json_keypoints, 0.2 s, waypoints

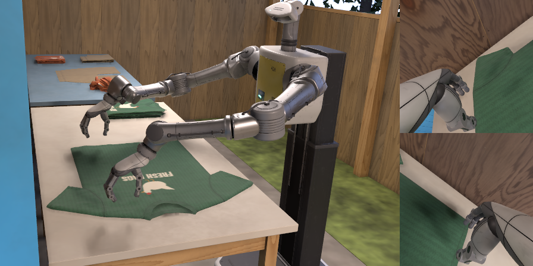R 787 -299 76, 0 -1 -100, 100 1 0, 59, tips 12 13 134, 25 89 136, 6 89 135, -11 89 131. L 782 314 77, 0 0 -100, -100 -1 0, 59, tips 12 -13 134, 25 -88 136, 6 -89 135, -11 -89 131. Base. Camera 1047 1655 749, -34 -89 -32, -94 34 5
{"right": {"points": [787.2, -298.6, 196.2, 747.3, -299.7, 76.3, 826.3, -298.9, 76.1], "thumb": [12.5, 13.4, 134.0], "index": [24.7, 88.6, 135.7], "middle": [6.4, 88.6, 135.4], "ring": [-11.2, 89.2, 131.3]}, "left": {"points": [782.0, 313.4, 197.1, 742.7, 313.2, 77.0, 821.9, 313.9, 77.2], "thumb": [12.4, -13.0, 133.8], "index": [24.7, -88.2, 135.6], "middle": [6.4, -88.5, 135.4], "ring": [-11.2, -88.9, 131.3]}, "base": [0.0, 0.0, 0.000]}

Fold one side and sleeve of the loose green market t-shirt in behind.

{"right": {"points": [786.6, -300.2, 180.4, 746.7, -299.9, 60.5, 825.5, -299.8, 60.2], "thumb": [12.4, 14.2, 134.0], "index": [24.7, 89.1, 135.6], "middle": [6.4, 88.0, 135.4], "ring": [-11.2, 88.5, 131.3]}, "left": {"points": [781.2, 304.5, 182.6, 741.9, 304.4, 62.5, 820.9, 305.0, 62.7], "thumb": [12.5, -12.5, 133.8], "index": [24.7, -88.1, 135.7], "middle": [6.4, -87.9, 135.3], "ring": [-11.2, -88.6, 131.3]}, "base": [-0.1, -0.2, 0.000]}
